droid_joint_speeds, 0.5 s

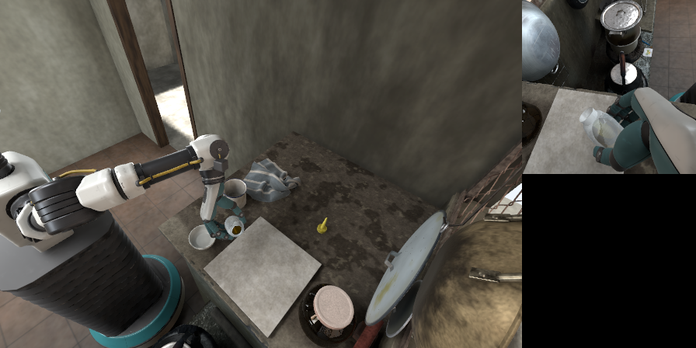R joints -14 134 67 -80 102 2, 357 -616 143, 27 -65 -71, -92 3 -38, 38, tips 15 19 124, 21 71 126, 4 73 125, -13 73 121, -28 68 109. Torso joints 370. Camera 142 -876 707, 53 44 -72, 67 -74 4

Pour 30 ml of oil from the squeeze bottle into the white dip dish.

[0.01, -0.03, 0.31, 0.67, 0.10, 0.61, 0.76, 0.000, 0.000, 0.000, 0.000, 0.000, 0.000, 0.000, 0.000, 0.000, 0.000, 0.000, 0.000, 0.000, 0.000, 0.000, 0.000]
